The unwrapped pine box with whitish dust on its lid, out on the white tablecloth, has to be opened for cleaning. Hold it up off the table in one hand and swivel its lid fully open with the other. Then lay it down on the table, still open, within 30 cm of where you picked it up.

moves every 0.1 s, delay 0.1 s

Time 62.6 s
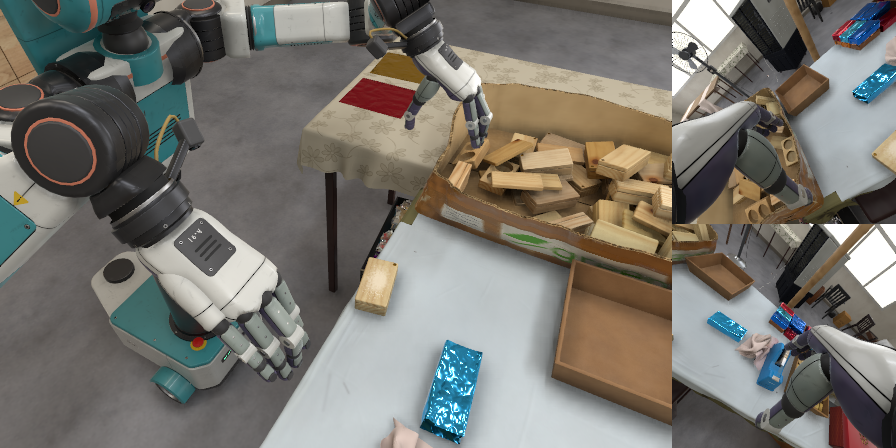C546 R479595311500600500588500452093t515490622i521603619m504605623r487605619l472601598e391595310 L543603405500600500412500548093t515510622i521397619m504395623r487394619l472398598e518592491

hold
R501500502t500504500i500497501m500496500r500496500l500498501 L500499500499500500500t500496500i500503501m500504500r500504500l500502501
R503501506t500507500i500494502m500493500r500493500l500495503 L502498500498500501500t500494501m500502500
R508503513500499500500t500510500i500491503m500490500r500490500l500493504 L505496500496501503500t500480503i500509503m500506501l500502501
R512505519t500507501i500497501m500498500r500495500l500496502 L508494500494502504500t500499500i500501501m500501500
R518508527500498500500t501524500i500488502m500493500r500496500l500497501 L511492499492503506500t500492500i500503501m500503500
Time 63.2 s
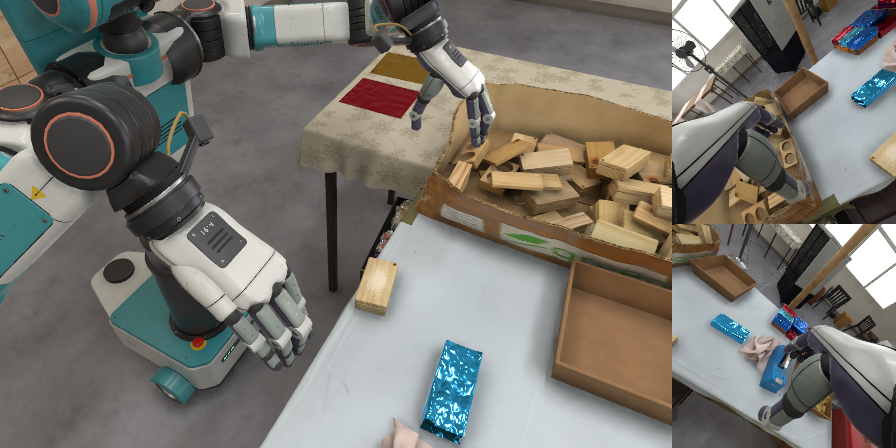C546 R482596316500600500588500453082t515500622i521596621m504597623r488596620l472595602e395596310 L545601405496600494413499549081t515497624i521403621m504400623r488398619l472401600e517593492

R523511535500498500500t500501500i500498501m500498500r500499500l500499500 L513489498489503508500t500509498i500497499m500499499
R526515539500497500500t500507500i500495501m500496500 L514489497487504509500
R527517541500497500500t500490499i500503500m500499500r500499500 L515489496486504509500
R527520542500497500500t500494499m500501500 L514489494486504509500
R526523541500497500500m500501500e529508510 L513490493486504509500
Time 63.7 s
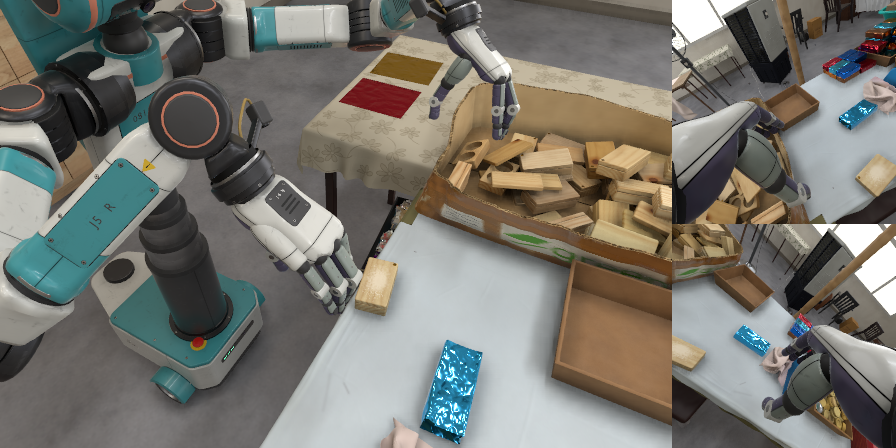C546 R496605337500600500591500458074t515504622i521592622m504593623r488594620l472594602e411600314 L552595402479594473417497556091t515506622i521400620m504399622r488398619l472401600e517596493

R525526539500496500500 L513490492485504509500
R524529538500496499500i500501500 L512490492485504509500
R524533536500496499500 L511491492486504510500
R522536533500496500500 L510492491486504510500
R519538529500497500500 L508492490486504509500
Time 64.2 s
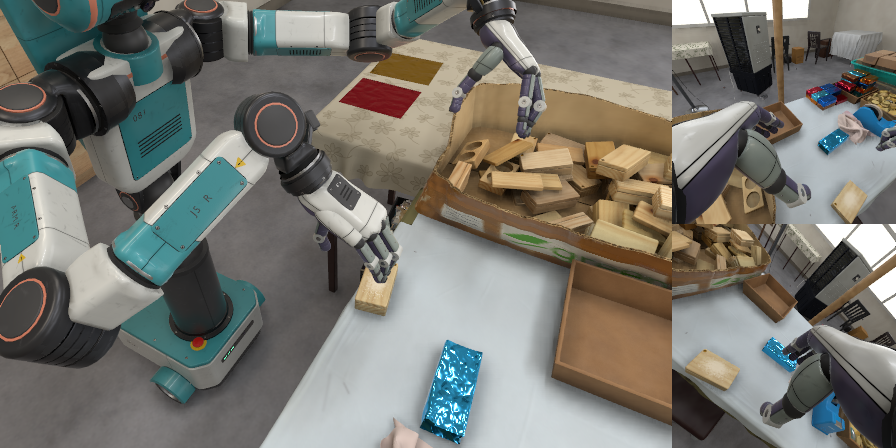C546 R509622357500600499593500464077t515501622i521594622m504594623r488594620l472594602e425607321 L558590396460578452422499563091t515506622i521400620m504399622r488398619l472401600e517600489

R516539525501497499500 L508492490487504509500
R513537520501497499500 L506493491488503508500
R510534515500497500500e505515507 L505495492490502507500
R507529512e503511505 L504496494492502505500
R504523508 L502496494493502504500
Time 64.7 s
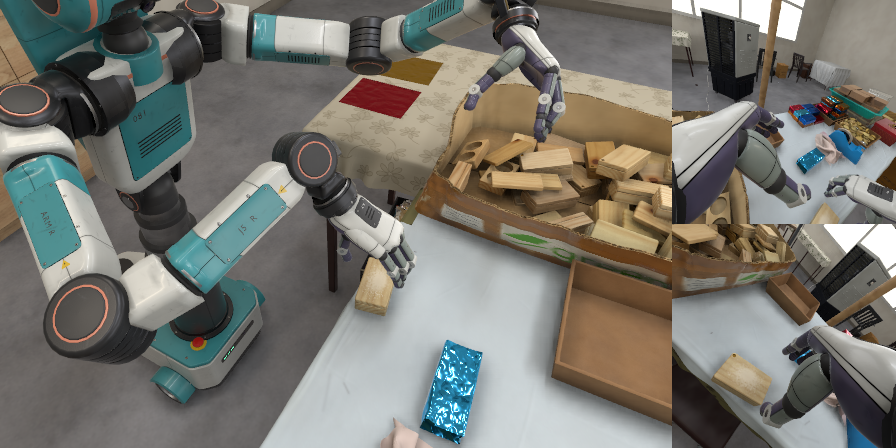C546 R516641367499600500595500469078t515501622i521594622m504594623r488594620l472594602e429617326 L561586391447560440426502567091t515506622i521400620m504399622r488398619l472401600e517603483

R502516505 L501497496495501503500
R501510503 L501498498497501502500
R501506502
R500502500
hold
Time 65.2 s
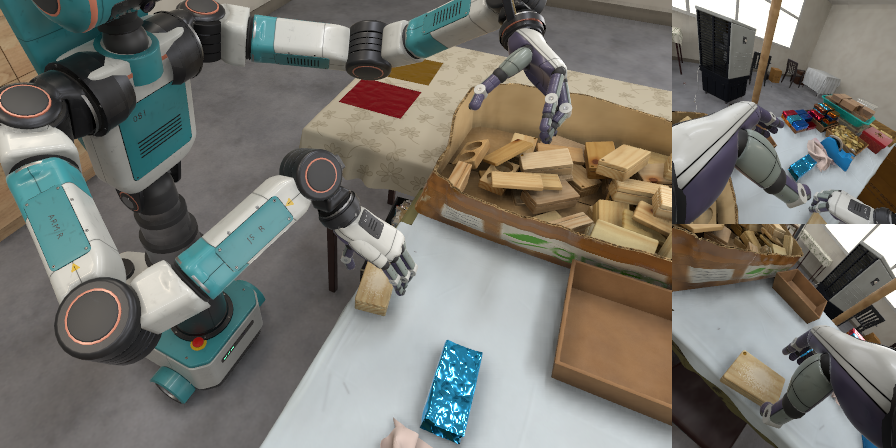C546 R517647369500600500595500469078t515501622i521594622m504594623r488594620l472594602e430620327 L562585390444555438427503568091t515506622i521400620m504399622r488398619l472401600e517604481

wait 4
R499498500 L499499500
hold
hold
hold
R498508500t500502500i500498500m500498500r500499500l500505498
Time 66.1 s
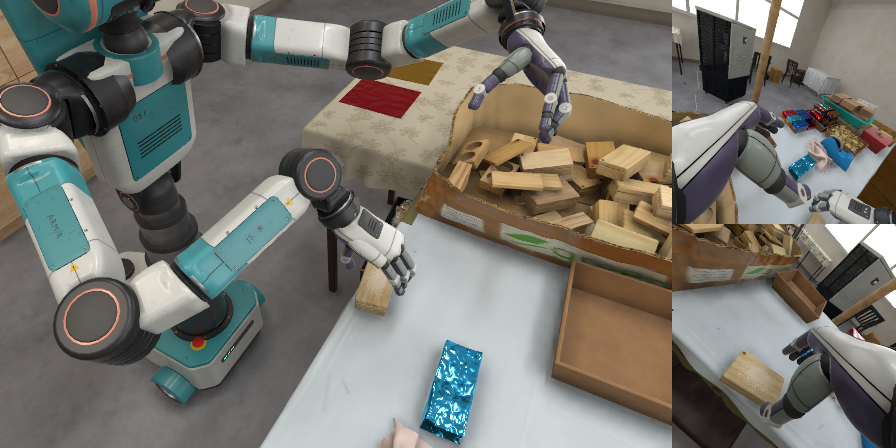C546 R517646369500600500595500469078t515501622i521594622m504594623r488594620l472594602e429620327 L562585390444555438427503568091t515506622i521400620m504399622r488398619l472401600e517604481

R497518500t500503500m500499500r500497500l500503499
R498526500t500513500i500494501m500497500l500499501
R499527500t500501500i500499500l500501500
R499522500l501495502
R499514501
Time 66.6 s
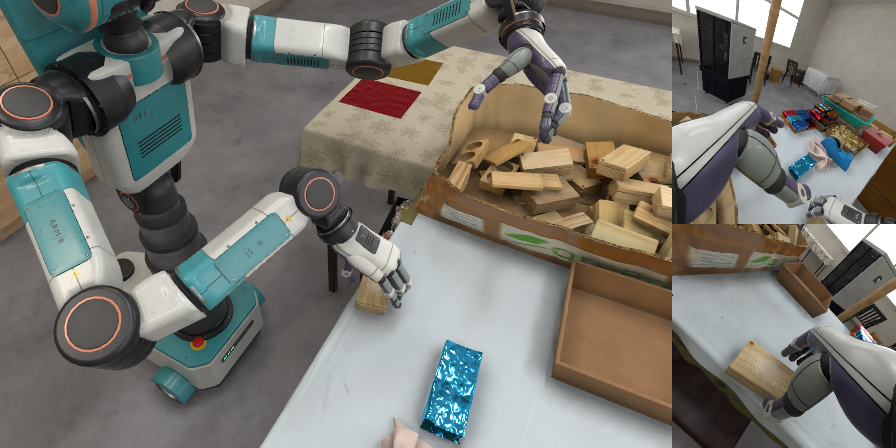C546 R516657369500600500595500469068t515508622i521590622m504591623r488591620l471597601e426626328 L562585390444555438427503568091t515506622i521400620m504399622r488398619l472401600e517604481

Ri500501500
R500501500
Rl500499501
hold
hold
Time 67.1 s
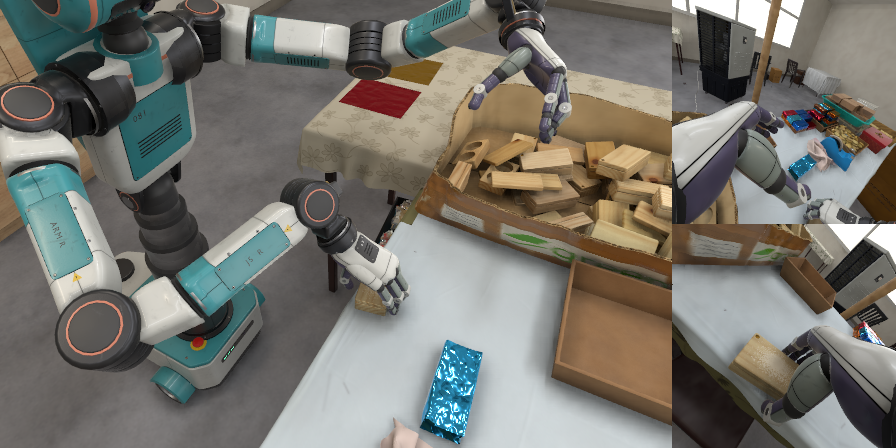C546 R516660369500600500595500469072t515504622i521591622m504591623r488591620l472592603e426626328 L562585390444555438427503568091t515506622i521400620m504399622r488398619l472401600e517604481

R499501500500501500500
R499504500
R500505501
R500505501
R500505500
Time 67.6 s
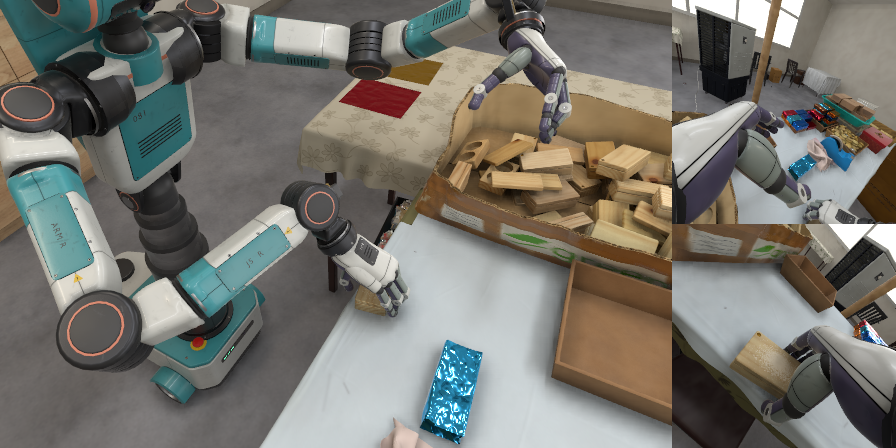C546 R516662369500600500595500468072t515504622i521591622m504591623r488591620l472591603e426627328 L562585390444555438427503568091t515506622i521400620m504399622r488398619l472401600e517604481

R499505500
R499505500
R499507500500500500500
R499499500
hold
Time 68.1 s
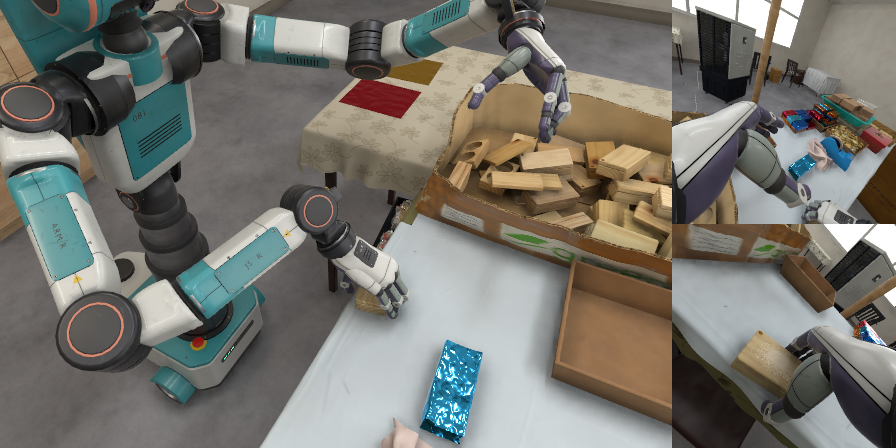C546 R516663369501600499595499468072t515504622i521591622m504591623r488591620l472591603e425628328 L561585390444555438427503568091t515506622i521400620m504399622r488398619l472401600e517604481

hold
hold
hold
hold
R500498500t500502500i500492501m500497500r500498500l500498501 L500499500
R500497500t500506500i500489501m500494500r500495500l500495502 L500499499499500501500
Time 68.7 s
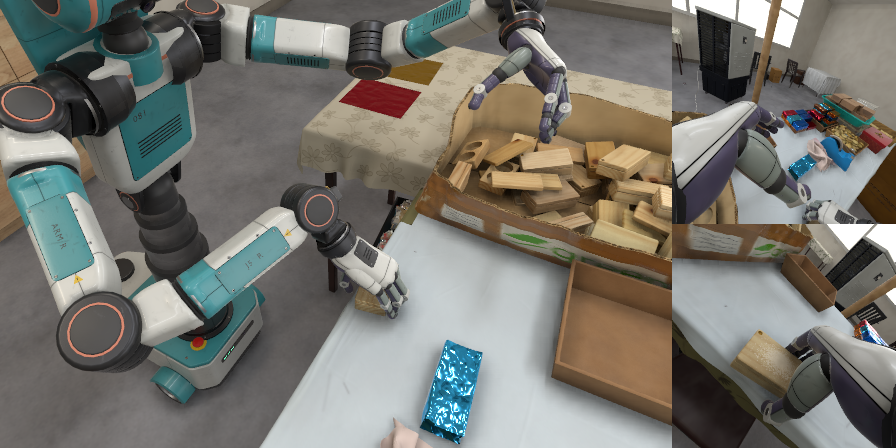C546 R516663369500600500595500468071t515504622i521590623m504591623r488591620l472591604e425628328 L562585390444555438427503568091t515506622i521400620m504399622r488398619l472401600e517604481

Rt500509500i500487500m500491500r500492500l500492503 L500498498497501502500
Rt500511500i500489500m500490500r500490500l500491503 L501498498496501502500
Ri500495500m500489500r500489500l500490502 L502498497496501503500
Rt500499500i500498500m500501500l500495501 L502497495495502504500
Rt501506499i499494499m500501499 L501496494493502505500
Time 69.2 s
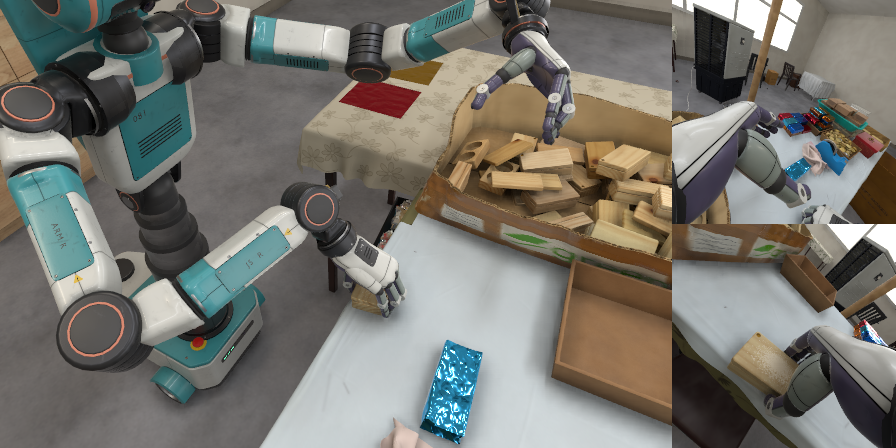C546 R516662369500600500595500468053t515511622i521579623m504579623r488578620l472578607e425628328 L562584388440547436428504570091t515506622i521400620m504399622r488398619l472401600e517605478

R500499500t501515498i499490499m500500499 L501496493492502505500
R501496500t501518497i500490499m500496499 L502496493491502505500
R504491499501500500500t500519496i500485498m500493499r500497499l500499500 L501496493491503506500
R508483497502500499500t500519496i500483498m500493499l500495501 L501497493492503506500
R510476495503501497500l500495501 L501497493492502506500
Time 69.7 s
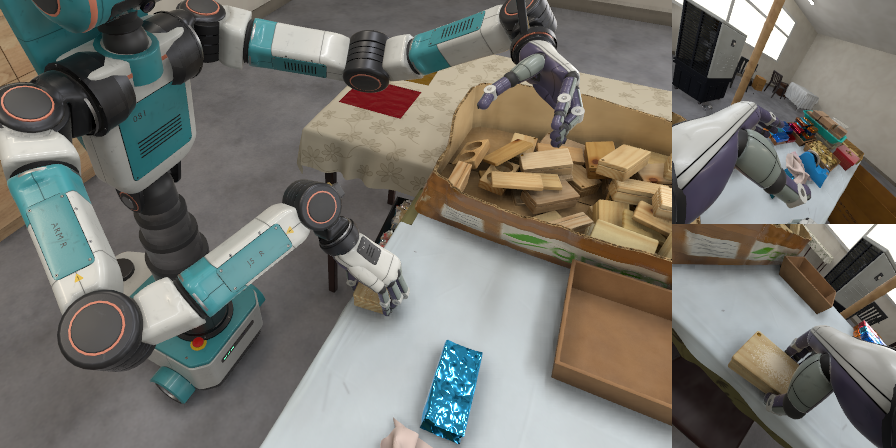C546 R518658368500600501595500468050t516513622i521578623m504579622r487578619l472577607e427626328 L563582384432530433431507572091t515506622i521400620m504399622r488398619l472401600e516607472

R511471493506503493500r500497500 L500496493492502505500
R512467491510504490500t500520496 L500497493492502505500
R513462490512505488500 L500496493492502506500
R513458489513505487500e493493493 L499497493492503506500
R513457490513505486500e494493494 L499496494491503506500
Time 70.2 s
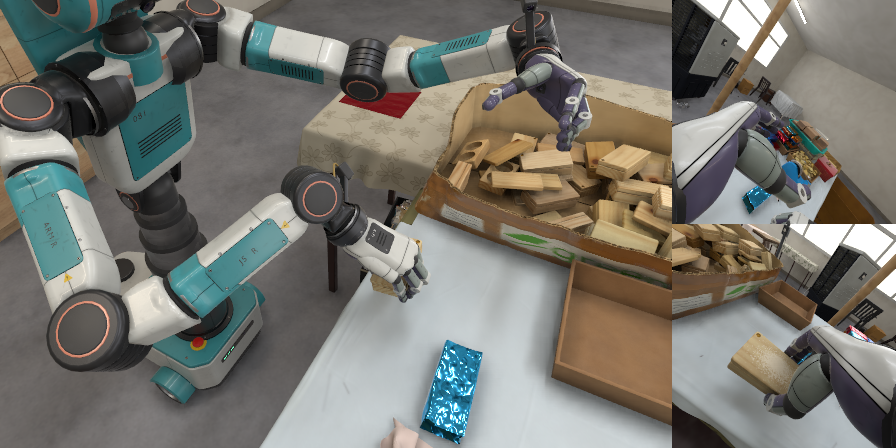C546 R525640364519596519591490460050t515513623i521578623m504578622r487578620l472573608e425623326 L563579380427513433434512574091t515506622i521400620m504399622r488398619l472401600e515608466

R512456490513505486500 L498496493492502506500
R512455490513505487500 L499497494492502505500
R512455490513506487500 L498497494492502505500
R512455491513506487500 L498497493492502506500
R512455493513505486500 L497497493491503506500
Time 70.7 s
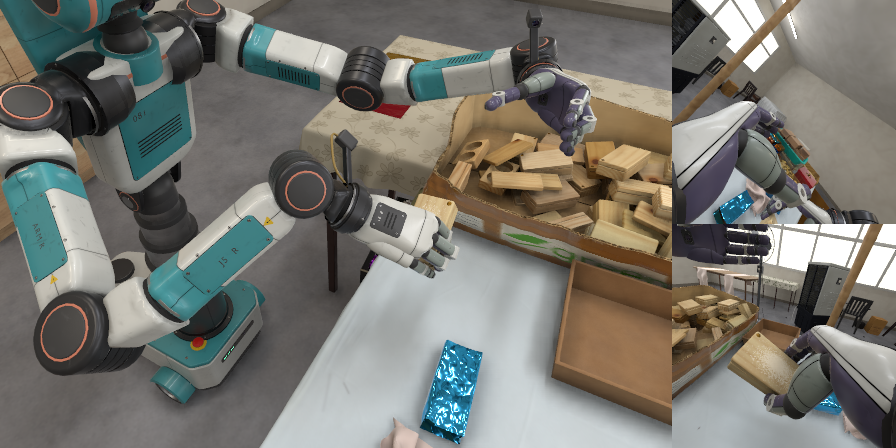C546 R533615359544582537582479447050t515513623i521578623m504578622r487578620l472573608e425621325 L562577377424494435435516574091t515506622i521400620m504399622r488398619l472401600e513610461

R512455494513505486500e505497501 L498497494491503506500
R512457494513506487500e507497503 L497497494492502506500
R512458495513506486500e509499505 L496497494492502506500
R511461498513505486500 L496496495492503505500
R510466499511505488500 L497498495493502505500
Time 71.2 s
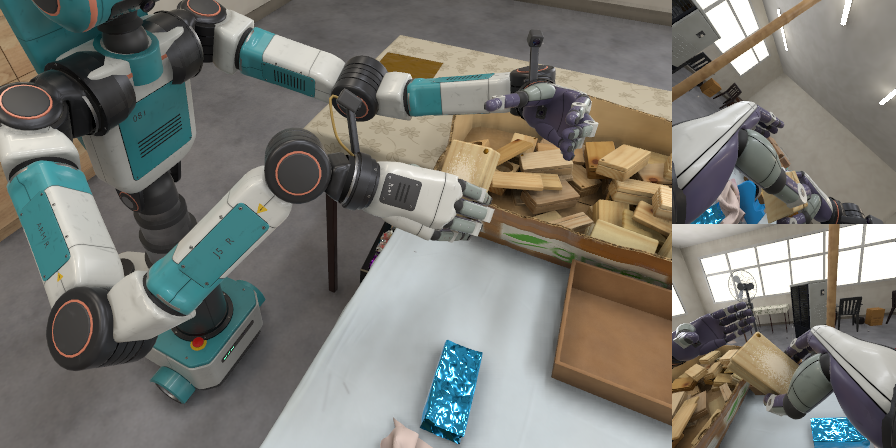C546 R541591357566556549571475434050t515513623i521578623m504578622r487578620l472573608e429620327 L561575373423476441437521575091t515506622i521400620m504399622r488398619l472401600e511612454

R509472500510504490500 L496497495493502505500
R507478501508503492500 L496498496494502504500
R505484501506503493500 L497498496495502504500
R503489501504502495500 L497498498496501503500
R502493502503501497500 L497498499497501502500
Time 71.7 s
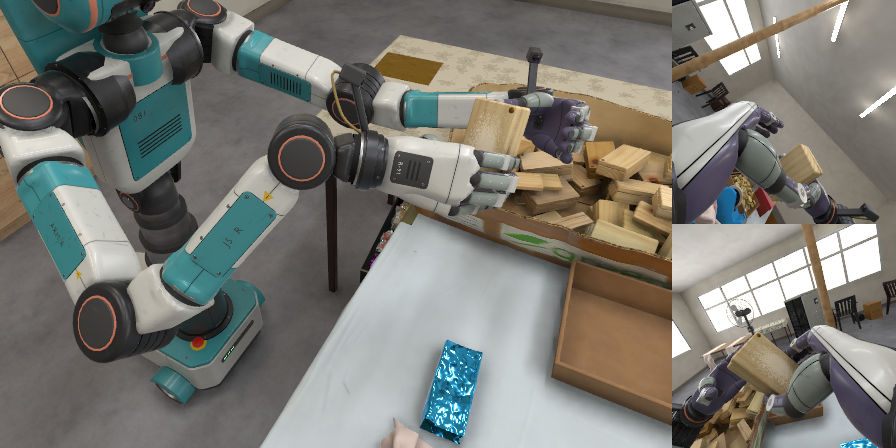C546 R545580357576540552563475427050t515513623i521578623m504578622r487578620l472573608e433622331 L559574371423465447438524574091t515506622i521400620m504399622r488398619l472401600e509614451

Rt499520495 L498498499498501501500
L499498499498500501500
R499499500
L500500500500500500500
hold
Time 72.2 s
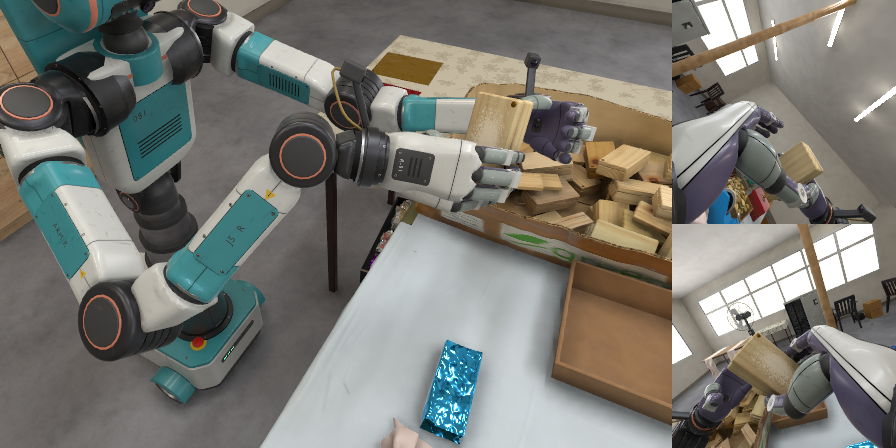C546 R545579357577538552563475426050t514513622i521578623m504578622r487578620l472573608e434622331 L559574371423462448438525574091t515506622i521400620m504399622r488398619l472401600e509614450

hold
L492496495t500499500i500501501m500503501r500502500l500499499
L484492490501500502500t500496499i500505501m500506500r500505500l500501501
L480491488t500492500i500508502m500509500r500508500l500504502
L481491489500501502500t500490500i500510502m500511500r500510500l500506503
